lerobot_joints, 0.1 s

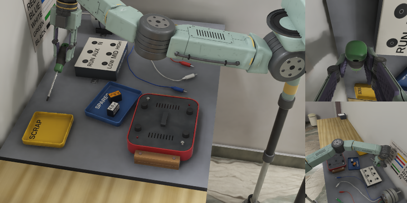R joints -5 102 91 60 96 100 52, 855 -226 84, 19 24 -95, -95 29 -12, 32. Torso joints 585. Base. Camera 659 885 886, -6 -73 -68, -100 8 0
{"j1.pos": -4.6, "j2.pos": 102.0, "j3.pos": 90.8, "j4.pos": 60.2, "j5.pos": 96.4, "j6.pos": 100.2, "j7.pos": 52.4, "grip.pos": 26, "t1.pos": 585.2, "forward.pos": 0.0, "left.pos": 0.0, "turn_left.pos": 0.0}

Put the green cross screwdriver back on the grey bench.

{"j1.pos": -1.7, "j2.pos": 99.3, "j3.pos": 91.8, "j4.pos": 55.4, "j5.pos": 96.0, "j6.pos": 99.3, "j7.pos": 54.3, "grip.pos": 0, "t1.pos": 585.3, "forward.pos": 0.0, "left.pos": -0.1, "turn_left.pos": 0.0}
